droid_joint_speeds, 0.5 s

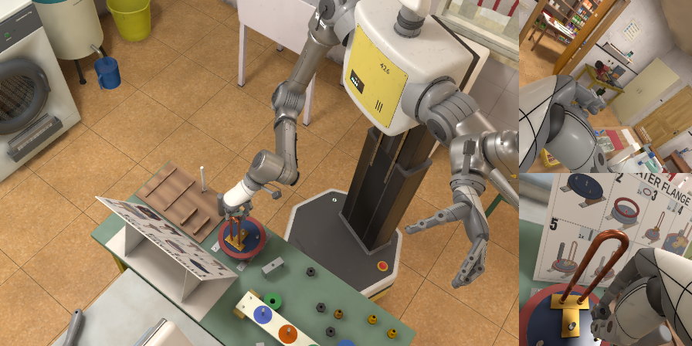R joints 17 8 -51 99 -13 -81 66, 542 2 927, 1 9 -100, 99 -10 0, 11, tips 15 31 134, 17 67 135, 7 49 67, -11 47 60. L joints -13 78 69 144 -133 107 -44, 398 520 1517, 97 9 -22, 10 -99 5, 104, tips 9 10 133, 25 -112 135, 6 -113 135, -11 -113 131. Torso joints 930. Base. Camera 890 697 2363, -29 -47 -83, -87 48 3

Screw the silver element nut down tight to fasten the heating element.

[0.05, -0.05, -0.17, -0.22, -0.10, -0.04, 0.42, 1.00, 0.000, 0.000, 0.000, 0.000, 0.000, 0.000, 0.000, 0.000, 0.000, 0.000, 0.000, 0.000, 0.00, 0.00, 0.00, 0.00, 0.00, 0.00, 0.00, 0.00, 0.000, 0.000, 0.000, 0.000, 0.000, 0.000, 0.000, 0.000, 0.000, 0.000, 0.000, 0.000, 0.000, 0.000, 0.000, 0.000]
